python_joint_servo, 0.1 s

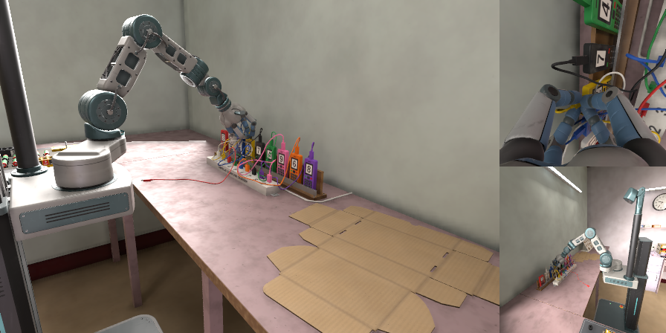R joints -58 51 25 108 5 6 -131, 695 174 141, 66 -1 -75, -54 70 -48, 5, tips 0 -15 155, 7 0 152, 0 9 152, -17 0 156. Torso joints 573. Base. Camera -42 -921 416, 54 79 -30, 83 -56 1
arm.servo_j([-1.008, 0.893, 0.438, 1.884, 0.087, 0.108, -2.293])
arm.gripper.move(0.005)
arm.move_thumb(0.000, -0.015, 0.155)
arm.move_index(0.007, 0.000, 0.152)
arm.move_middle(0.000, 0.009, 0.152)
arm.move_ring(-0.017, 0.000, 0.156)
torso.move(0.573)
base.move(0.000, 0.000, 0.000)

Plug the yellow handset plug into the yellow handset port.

arm.servo_j([-1.002, 0.885, 0.425, 1.877, 0.088, 0.145, -2.296])
arm.gripper.move(0.000)
arm.move_thumb(0.000, 0.017, 0.130)
arm.move_index(-0.030, 0.000, 0.115)
arm.move_middle(0.000, -0.029, 0.116)
arm.move_ring(0.030, 0.000, 0.112)
